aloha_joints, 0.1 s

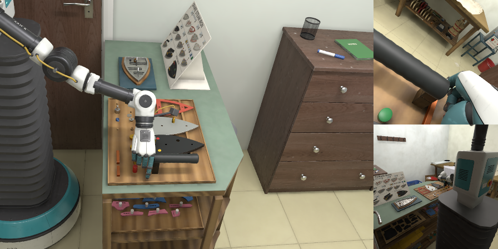R joints 50 11 27 -31 -72 89, 580 -453 27, 0 1 -100, 3 -100 -1, 57, tips 15 -3 124, 15 96 126, 6 44 74, -10 40 66, -22 39 60. Torso joints 405. Base. Camera 489 -1422 979, 16 77 -61, 99 -11 13
[0.864, 0.191, 0.472, -0.535, -1.265, 1.553, 0.60, 0.015, -0.003, 0.124, 0.015, 0.096, 0.126, 0.006, 0.044, 0.074, -0.010, 0.040, 0.066, -0.022, 0.039, 0.060, 0.405, 0.000, 0.000, 0.000]

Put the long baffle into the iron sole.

[0.879, 0.190, 0.430, -0.543, -1.239, 1.569, 0.60, 0.015, -0.003, 0.124, 0.015, 0.095, 0.126, 0.006, 0.044, 0.074, -0.010, 0.040, 0.065, -0.021, 0.039, 0.060, 0.405, 0.000, 0.000, -0.001]
